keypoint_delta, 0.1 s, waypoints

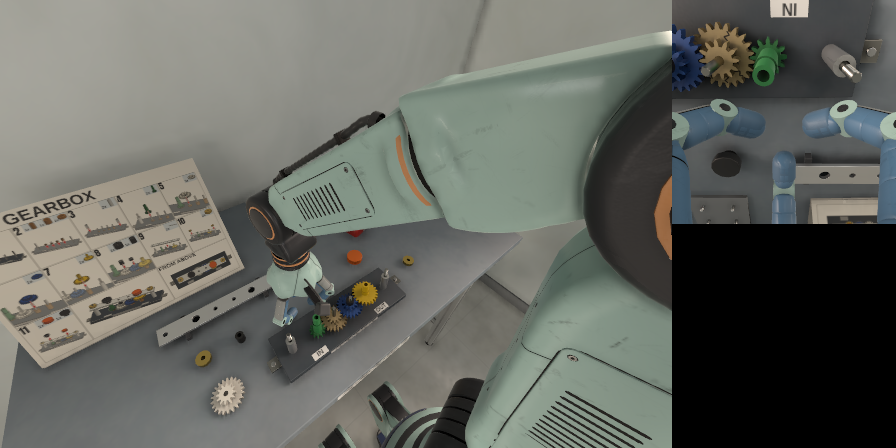R -74 477 263, -1 100 0, -99 -1 -10, 30, tips 0 -23 132, 20 12 132, -20 12 132. Base. Camera 569, 0 69 72, 100 0 0

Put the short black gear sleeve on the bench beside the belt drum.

R568495514497499498506500502i501500500m500500500 B500500500
